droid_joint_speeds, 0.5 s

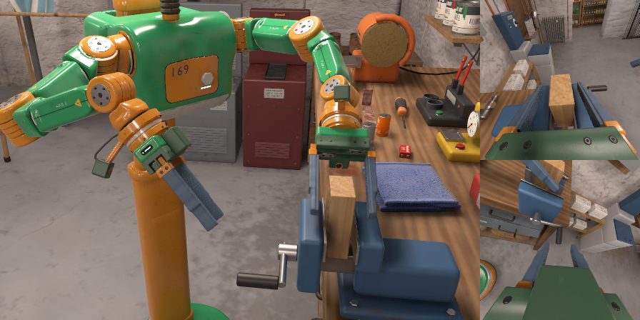R joints 61 60 -45 104 71 -68 -17, 501 -206 1059, 65 29 -70, 67 -65 35, 44. L joints 100 7 -125 50 -11 12 -52, 609 -49 1068, 64 -63 -44, -70 -71 0, 70. Torso joints 836. Camera 958 -504 1435, -70 54 -46, 61 79 0

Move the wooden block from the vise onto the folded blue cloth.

[0.00, 0.00, 0.00, 0.00, 0.00, 0.00, 0.00, 0.45, -0.01, 0.01, 0.02, -0.01, 0.00, 0.01, -0.02, 0.69, 0.000]
